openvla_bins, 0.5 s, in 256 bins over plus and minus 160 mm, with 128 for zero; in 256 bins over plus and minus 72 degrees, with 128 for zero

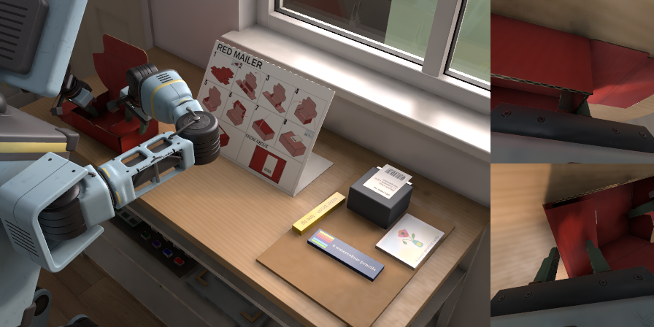R -322 -116 1607, -26 52 82, -72 -66 19, 47. L -485 -161 1745, 28 47 84, -77 -41 49, 3. Base. Camera 1009, 0 -77 -64

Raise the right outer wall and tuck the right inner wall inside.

127 135 135 120 135 120 95 128 128 128 128 128 128 9 128 128 128
